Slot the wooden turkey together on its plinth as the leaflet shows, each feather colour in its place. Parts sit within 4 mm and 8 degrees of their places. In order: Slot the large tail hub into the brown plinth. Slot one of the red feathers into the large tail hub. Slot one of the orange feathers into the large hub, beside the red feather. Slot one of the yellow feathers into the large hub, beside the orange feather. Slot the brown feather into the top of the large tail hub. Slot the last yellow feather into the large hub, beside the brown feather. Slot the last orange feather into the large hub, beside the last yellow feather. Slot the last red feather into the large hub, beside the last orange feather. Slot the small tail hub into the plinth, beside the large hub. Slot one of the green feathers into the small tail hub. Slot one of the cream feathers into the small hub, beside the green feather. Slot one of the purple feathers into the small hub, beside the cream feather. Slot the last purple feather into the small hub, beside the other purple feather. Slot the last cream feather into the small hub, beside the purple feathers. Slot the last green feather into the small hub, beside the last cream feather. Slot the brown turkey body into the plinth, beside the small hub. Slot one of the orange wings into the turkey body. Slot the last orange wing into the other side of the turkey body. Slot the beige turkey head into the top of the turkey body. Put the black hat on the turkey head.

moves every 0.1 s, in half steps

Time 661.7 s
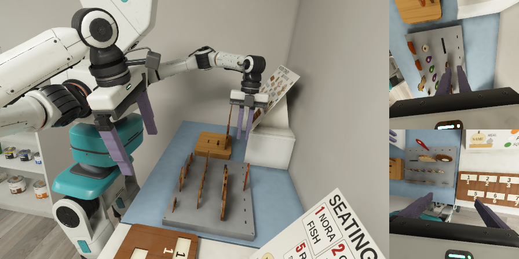C523 R479569366523595521479525406128e410543317 L557593441497599488599501483018e520529514

L527542411463500505500e514544483
L520546421463500505500
L511546438466500503500
L505544459469498503500
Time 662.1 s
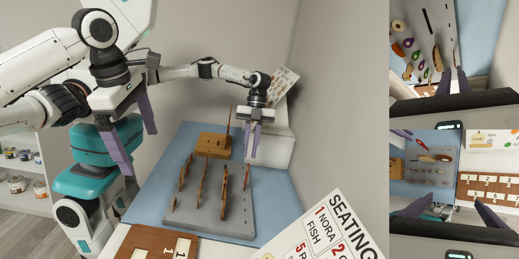C523 R479569366523595521479525406128e410543317 L561603425493593463598500483018e523539512

L502538477474498503500
L500532487481500503500
L501532492487500500500
L500534497
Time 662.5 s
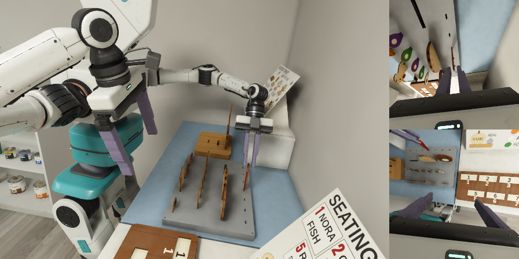C523 R479569366523595521479525406128e410543317 L561610422492587451599500483018e524548517

L500534500
L500528500
L500520500
L500512500
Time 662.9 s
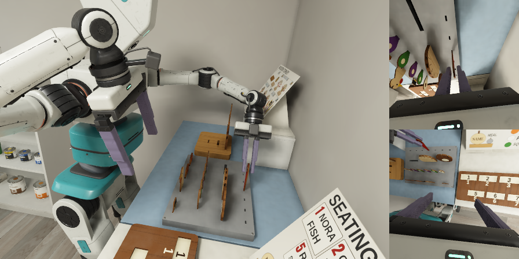C523 R479569366522595521479525406128e410543317 L561616422492587451599500483018e524551517

hold
hold
hold
L500500500500500500482
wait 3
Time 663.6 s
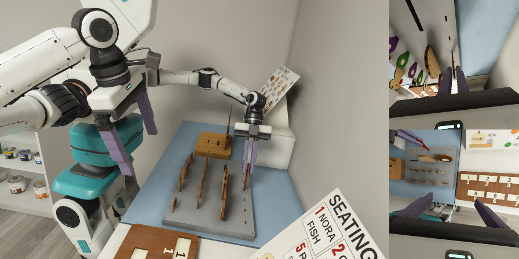C523 R479569366522595521479525406128e410543317 L561616422492587451599500483004e524551517

hold
L500502500500500500500
hold
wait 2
L500484500
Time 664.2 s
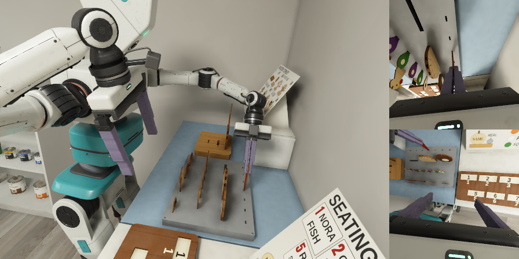C523 R479569366523595521479525406128e410543317 L561616422492587451599500483003e524551517

L500468500
L501466502503500500500
L501476504507500499500
L498486510514500498500
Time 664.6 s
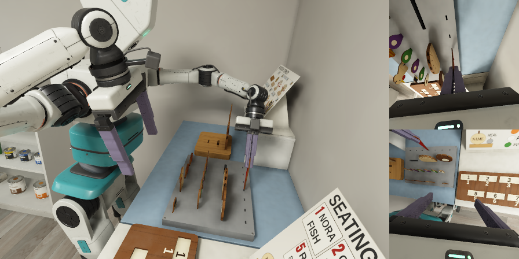C523 R479569366522595521479525406128e410543317 L561610423492588453599500483003e524548516

L495492519522500495500
L492496531529500494500
L488496539535502494500
L489498546536502496500
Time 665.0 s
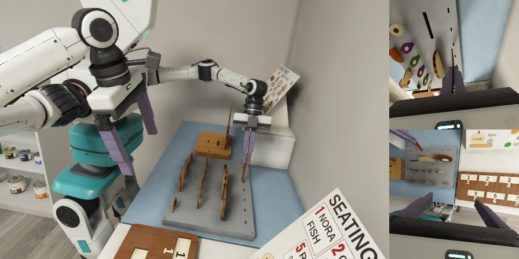C523 R479569366522595521479525406128e410543317 L559609429495596472599500483003e523541512

L487500550535500494500
L484500555536500493500
L484498558537500495500
L482498560536500496500
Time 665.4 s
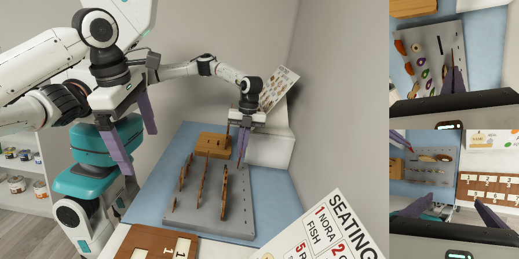C523 R479569366522595521479525406128e410543317 L556608441500600499598500483003e522534508

L482498562535500494500e491470486
L482496565536500493500
L479494568537500495500
L480496569536500496500
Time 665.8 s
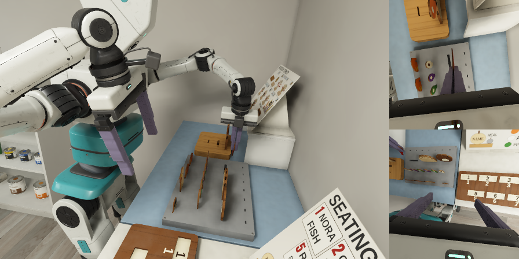C523 R479569366522595521479525406128e410543317 L552608455505597525598499483003e520529506

L481498568535500494500
L484500565535500494500
L490502563533500496500
L495506556526500497500
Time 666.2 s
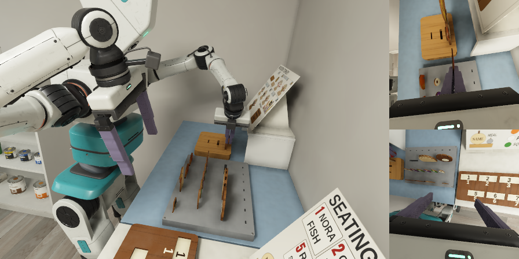C523 R479569366523595521479525406128e410543317 L549608470509587549598500482003e519527505

L499508548520500496500
L501510538514500498500
L503510526
L503508516503500500500
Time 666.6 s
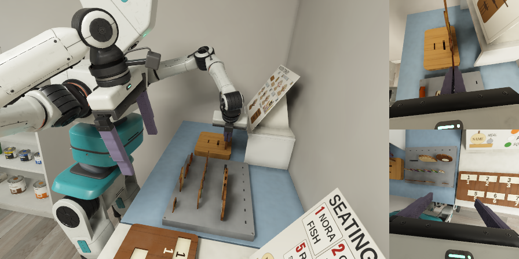C523 R479569366522595521479525406128e410543317 L549610478511581558598500482003e520528505

L502504512
hold
L501502502
hold
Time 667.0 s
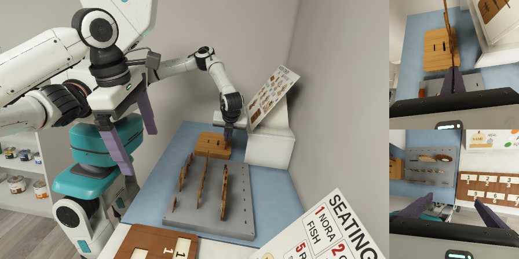C523 R479569366523595521479525406128e410543317 L550610480511580559598500482003e520528506

hold
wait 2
L500500503
L500502506497500500500
L501502510
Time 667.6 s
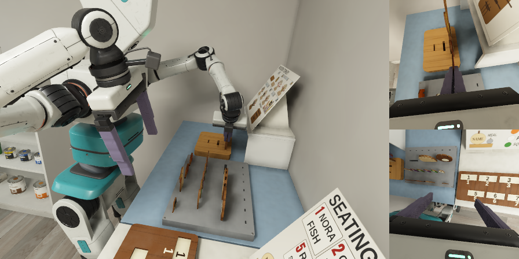C523 R479569366522595521479525406128e410543317 L550611481511581558598500482003e520528507

L502504512
L502504512
L502504509
L502504509
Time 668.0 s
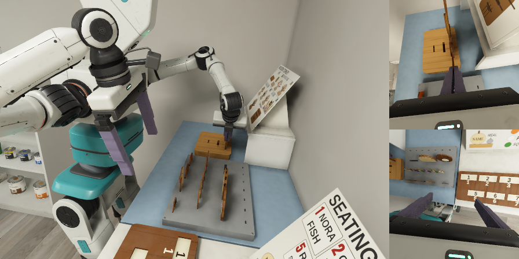C523 R479569366523595521479525406128e410543317 L550611483511581558598500482003e520528510

L501506510
L501506510
L502504512
L502504512
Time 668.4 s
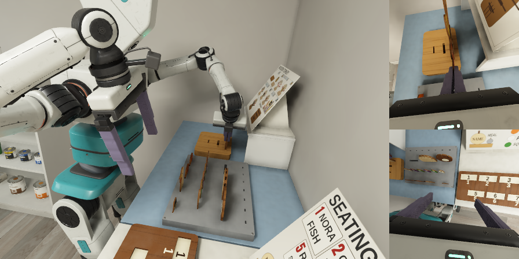C523 R479569366523595521479525406128e410543317 L550613486511581558598500482003e520528511

L502504509
L501504507
hold
hold
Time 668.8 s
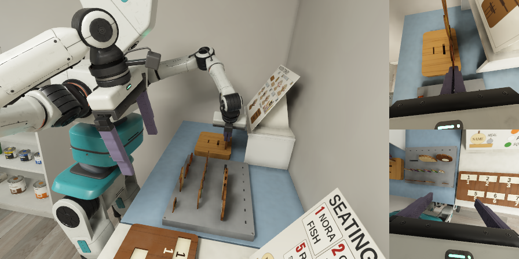C523 R479569366523595521479525406128e410543317 L550613487511581558598500482003e520528513

L501500502
hold
hold
hold
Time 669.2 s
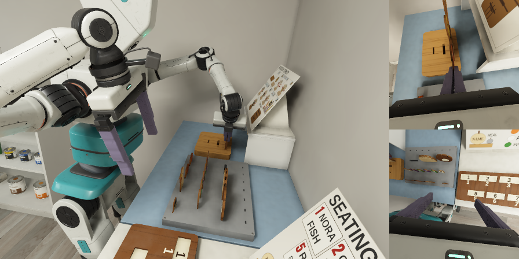C523 R479569366523595521479525406128e410543317 L551613487511581558598500482003e520528513

L500500500502500499515
hold
hold
hold
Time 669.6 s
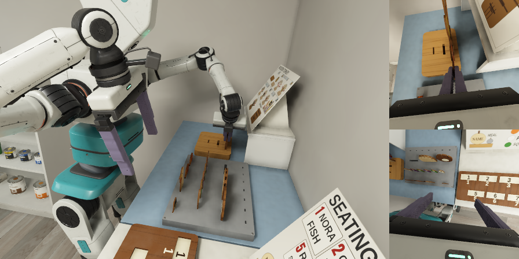C523 R479569366522595521479525406128e410543317 L551613487511581558598499482017e520528512

hold
hold
hold
L498488491
L497474481
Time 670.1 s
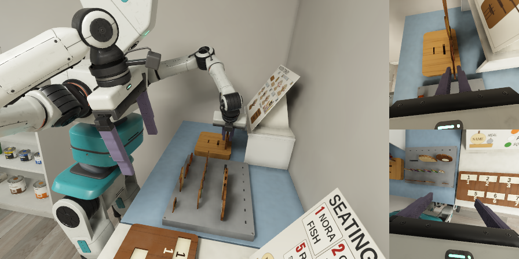C523 R479569366522595521479525406128e410543317 L550611486511581558598499482018e520528512

L498470476498504501500e494482484
L498474476498510504540e493480488
L498472470498520504540
L498468460497528505540
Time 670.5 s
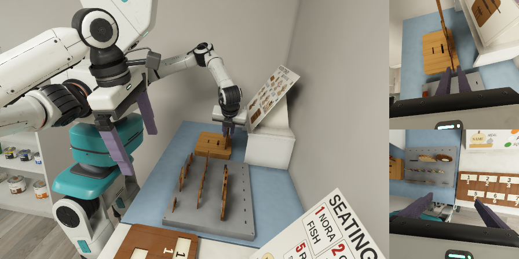C523 R479569366522595521479525406128e410543317 L550605479515582555596501471018e518524509

L496468451495534507540
L493474445495536507540
L495480444495536507540
L496484446495536507540
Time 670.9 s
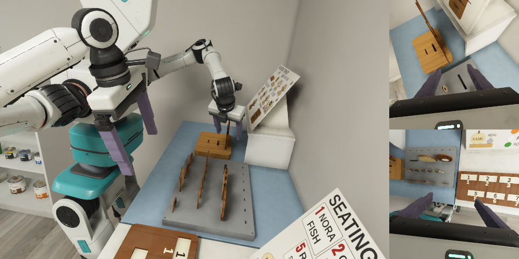C523 R479569366522595521479525406128e410543317 L549599467525585547584505446090e517521506

L496490449495538507540
L497496453495538507524
L498502457495536507500
L496506459494536508500
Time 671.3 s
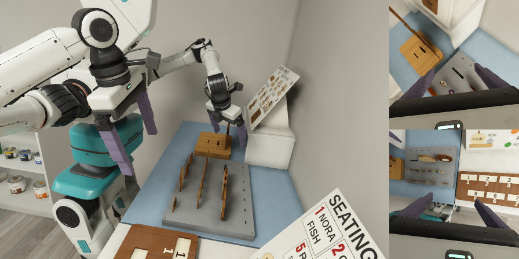C523 R479569366522595521479525406128e410543317 L548599457532588536565507424123e516520505

L496512459494536508500
L498516460495536507500
L495522457495538507500
L494524453495538507500
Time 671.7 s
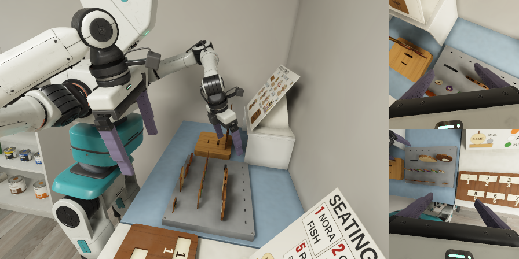C523 R479569366522595521479525406128e410543317 L547603448536591522541506409123e517522505

L492528447494536508500
L490530438492536506500e504514483
L490532435494536505500
L491530434495538507500
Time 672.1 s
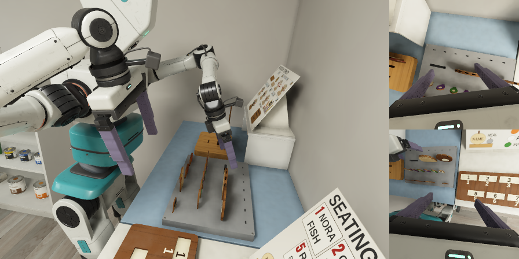C523 R479569366523595521479525406128e410543317 L545609434535593509514504401123e519526501

L491530440495536507500
L490528448495534507500
L493522461494528505500
L497516474495524504500
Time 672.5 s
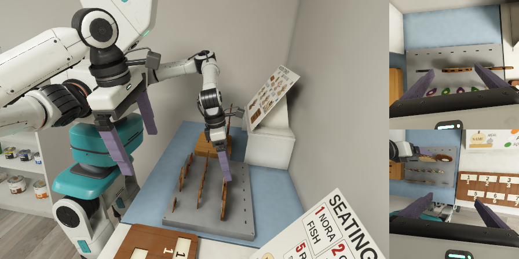C523 R479569366523595521479525406128e410543317 L543615424532595498490501401123e520531498

L497518487497516503500
L498522494498508501500
L499532498498504501500
L500544500
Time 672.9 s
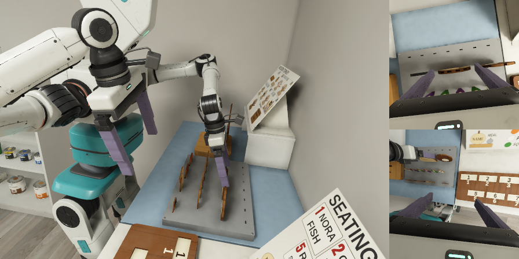C523 R479569366523595521479525406128e410543317 L542621423530595495483500401123e521535498

L501550502
L500550500
L500542500
L500534500
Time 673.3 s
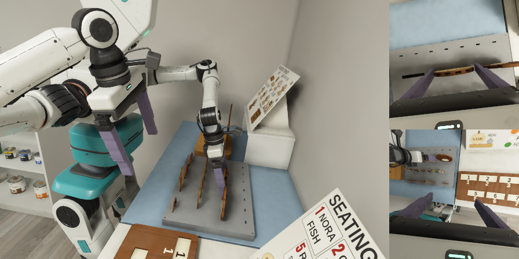C523 R479569366523595521479525406128e410543317 L543631423530595495483500401123e522540497

L500522500
L500512500
hold
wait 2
L500500500500500500460
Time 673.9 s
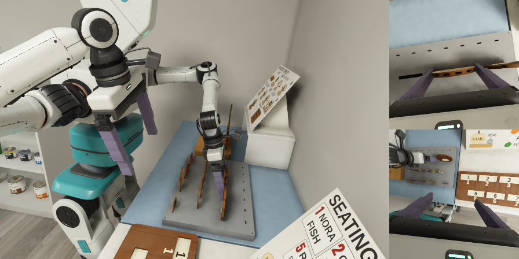C523 R479569366522595521479525406128e410543317 L542634423530595494483500401123e522542497

L500500500500500500460
L500500500500500500460
hold
L500500500500500500490
L500500500500500500490
L500500500500500500490
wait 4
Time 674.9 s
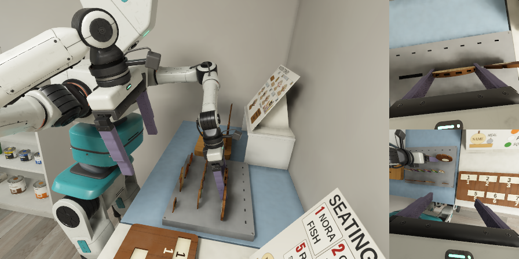C523 R479569366522595521479525406128e410543317 L542634423530595495483500401116e522542497

L500482500
L500466503
L499466511
L499474524
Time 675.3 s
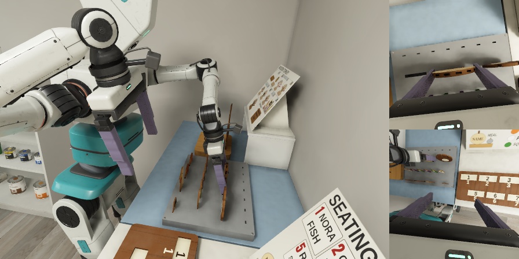C523 R479569366523595521479525406128e410543317 L542628425530595494483500401116e522539499

L496478548
L495480572
L494480592e495472588
L494480602e487470597
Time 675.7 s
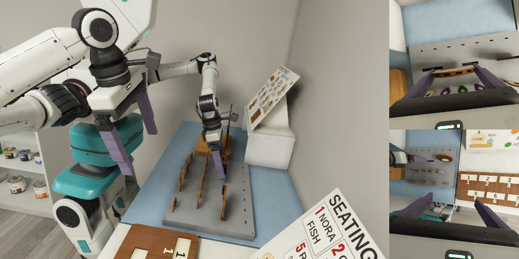C523 R479569366523595521479526406128e410543317 L541623441531595494483499401116e522534513

L492478606
L492480609
L491478607
L491478607
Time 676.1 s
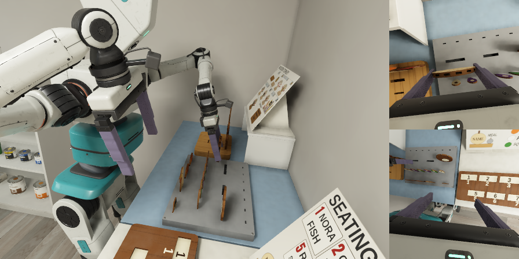C523 R479569366523595521479526406128e410543317 L540618465531595494483499401116e516531537

L494480607503502500500
L498484606
L508492609e432518596
L515498608e429526589
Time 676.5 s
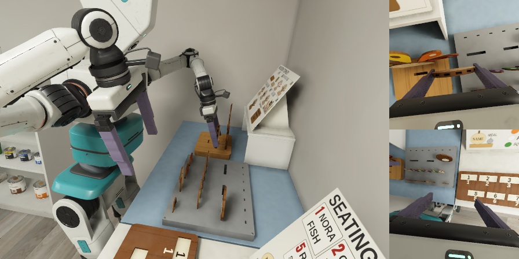C523 R479569366522595521479526406128e410544317 L540615488530595493482499402116e503534561

L519504607e426536580
L519508607e424542572
L521514603e428544558
L519520594e435546547
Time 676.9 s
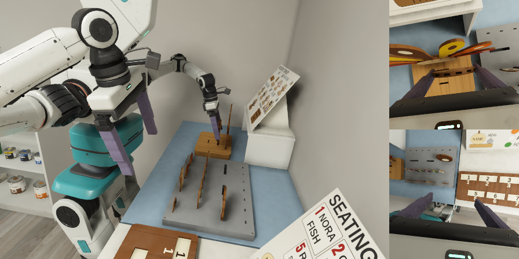C523 R479569366523595521479526406128e410544317 L545618511530595494482499402116e486543577

L515526576e450542531
L511530559
L508530535
L504530515500500500500
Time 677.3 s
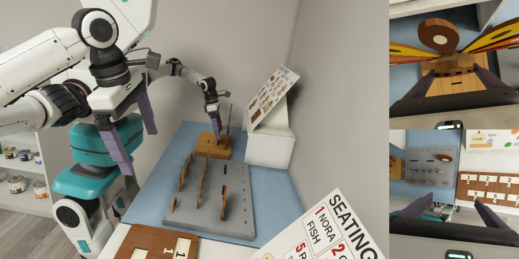C523 R479569366522595521479525406128e410543317 L547624522530595494482500402116e478550582

L500522503
L499512498
L500506500
L500504500
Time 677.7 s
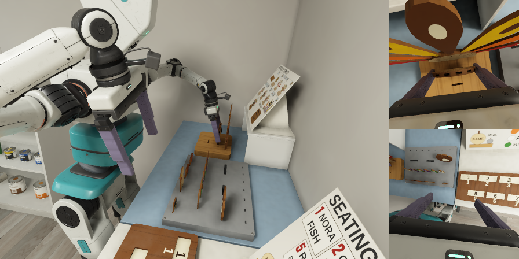C523 R479569366523595521479525406128e410543317 L547627522530595494482500402116e478551582

hold
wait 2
L502502499
L500504497
L500506497
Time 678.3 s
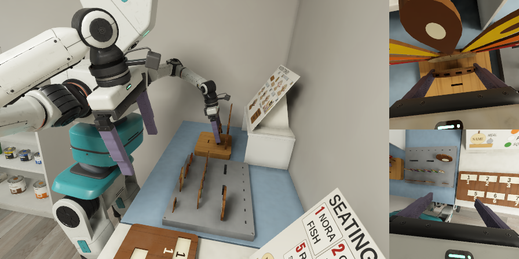C523 R479569366522595521479525406128e410543317 L547628522530595494482500402116e479550582

L499508498
L500510500
L500512500
L500512500
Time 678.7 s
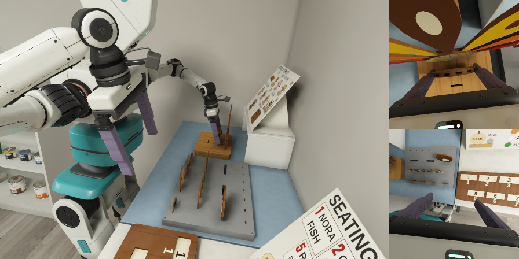C523 R479569366523595521479525406128e410543317 L547630521530595494482500402116e479551582

L500512500
L500510500
L500510500
hold
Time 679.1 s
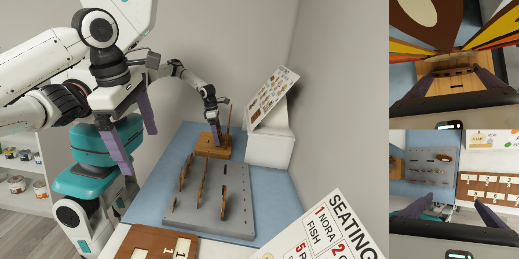C523 R479569366522595521479525406128e410543317 L547632521530595494482500402116e480551581

L500502500
hold
hold
L500502500500500500510
L500502500500500500507
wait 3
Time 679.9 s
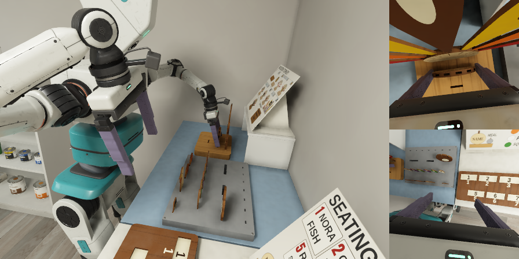C523 R479569366522595521479525406128e410543317 L547633521530595494482500402126e480551581

L500500500
L497490500
L491470502
L485452504500498500500
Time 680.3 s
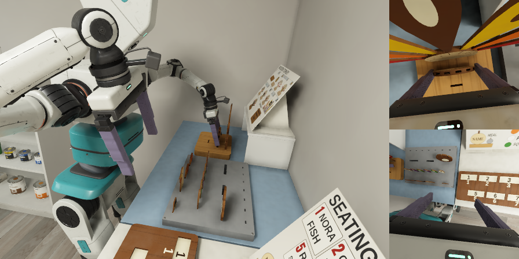C523 R479569366522595521479525406128e410543317 L546630522530595494482500402123e478551582

L481440503500496500500
L479436500498490501460
L478436492500480503460
L477442482500470503460
